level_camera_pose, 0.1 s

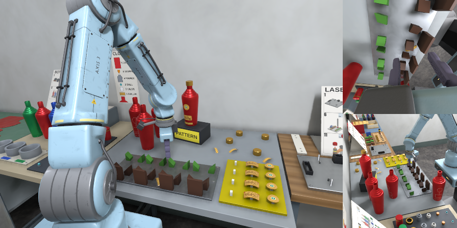R -44 371 682, 0 100 -1, 7 0 -100, 54. Base. Camera 500, -3 34 94, 100 8 0
R489593421500600499507500400054 B500500500

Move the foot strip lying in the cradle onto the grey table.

R481600419500600500491500400054
